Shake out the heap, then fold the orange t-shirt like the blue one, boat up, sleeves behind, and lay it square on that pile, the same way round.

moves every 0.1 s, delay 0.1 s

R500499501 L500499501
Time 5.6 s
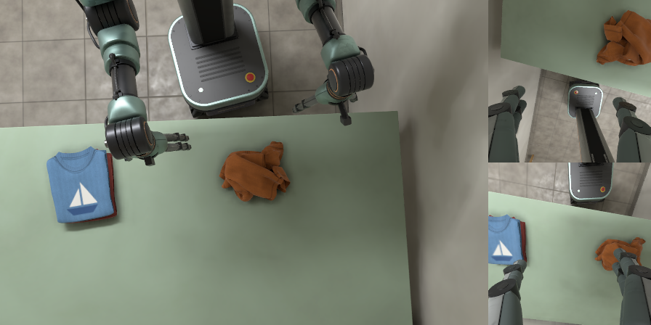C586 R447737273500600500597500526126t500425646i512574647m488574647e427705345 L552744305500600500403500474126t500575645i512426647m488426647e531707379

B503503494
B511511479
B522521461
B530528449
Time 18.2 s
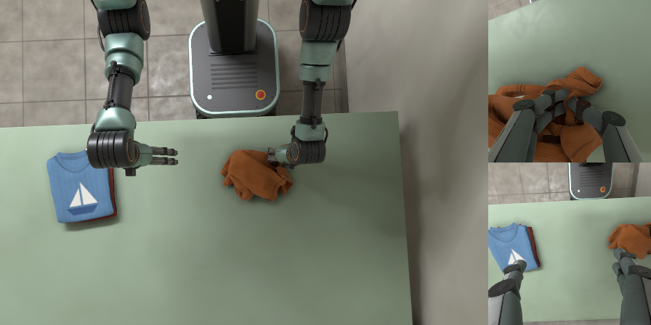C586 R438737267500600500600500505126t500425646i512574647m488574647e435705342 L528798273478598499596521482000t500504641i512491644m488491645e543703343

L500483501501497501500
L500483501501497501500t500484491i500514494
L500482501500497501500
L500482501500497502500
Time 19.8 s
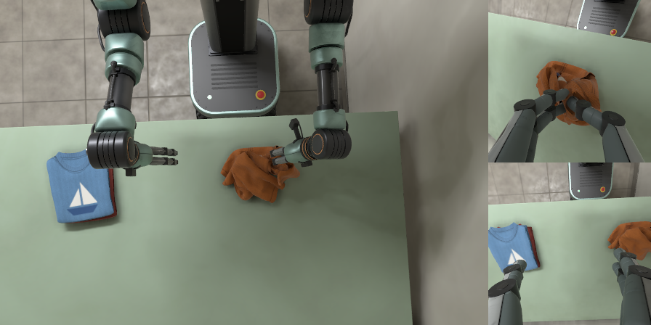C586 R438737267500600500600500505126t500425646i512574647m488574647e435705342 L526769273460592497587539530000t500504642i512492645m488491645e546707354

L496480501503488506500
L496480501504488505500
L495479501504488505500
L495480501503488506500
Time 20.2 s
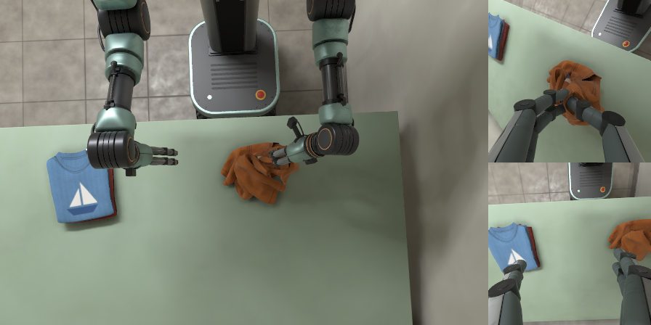C586 R438737267500600500600500505126t500425646i512574647m488574647e435705342 L524761273454588493577544547000t500504642i512492645m488491645e547708356

L495480501503488506500
L495480501504488505500
L494478501504488506500
L493479501503488506500
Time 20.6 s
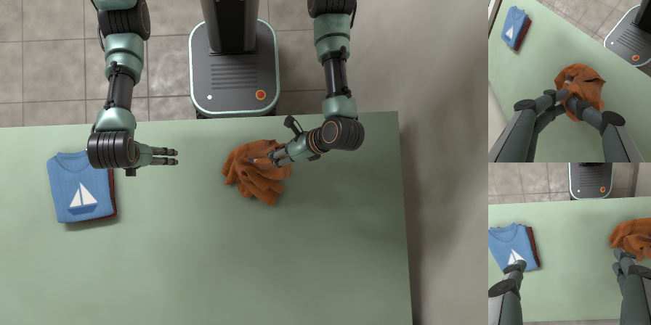C586 R438737267500600500600500505126t500425646i512574647m488574647e435705342 L522752272449585489563546562000t500504642i512492645m488491645e548709359

L493478500503488506500
L493478501504488505500t500484491
L493478501504488505500
L493478501503488506500
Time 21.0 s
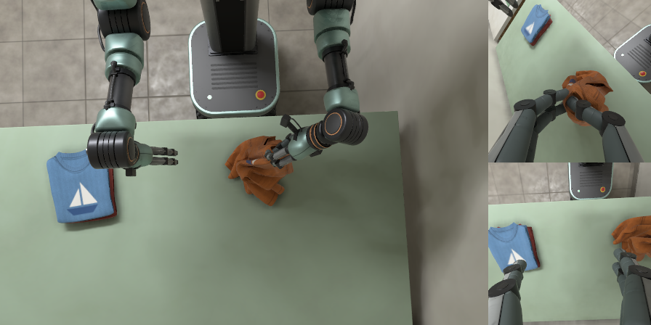C586 R438737267500600500600500505126t500425646i512574647m488574647e435705342 L519743272444581483547547574000t500504642i512492645m488491645e547709360

L493478501503488506500
L493478501503488505500
L493479501503489505500
L495486501502493504500
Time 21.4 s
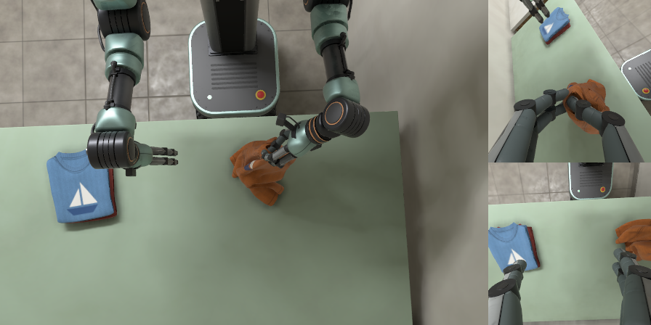C586 R438737267500600500600500505126t500425646i512574647m488574647e435705342 L516734272442578477529547583000t500504642i512492645m488491645e545709362

L498494501
hold
hold
hold
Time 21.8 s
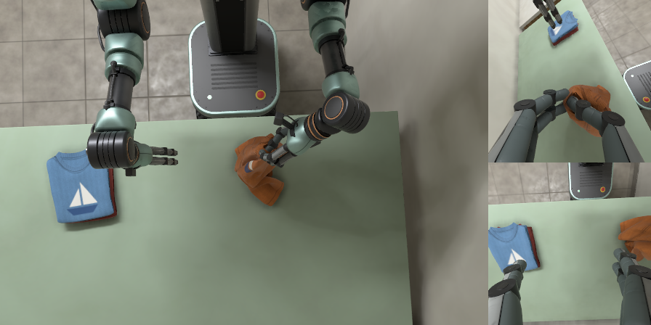C586 R438737267500600500600500505126t500425646i512574647m488574647e435705342 L515731272440576475522546586000t500504642i512492645m488491645e544709363

hold
hold
hold
hold
